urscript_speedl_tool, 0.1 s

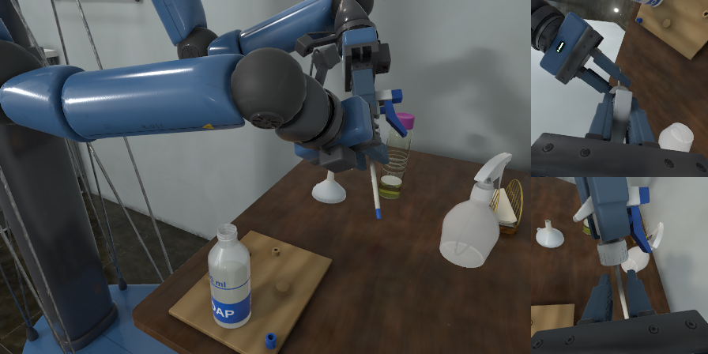R 151 208 453, 66 56 50, 75 -51 -43, 24. L 152 162 509, 1 66 -75, 20 74 65, 21. Base. Camera 444, 0 47 88, 100 0 0

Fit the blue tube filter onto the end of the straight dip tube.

speedl(in_tool([0.000, 0.000, 0.000, 0.00, 0.00, 0.00]), a=5) # right
rq_move(191) # right
speedl(in_tool([0.000, 0.000, 0.000, 0.00, 0.00, 0.00]), a=5) # left
rq_move(255) # left
set_base([0.000, 0.000, 0.00])
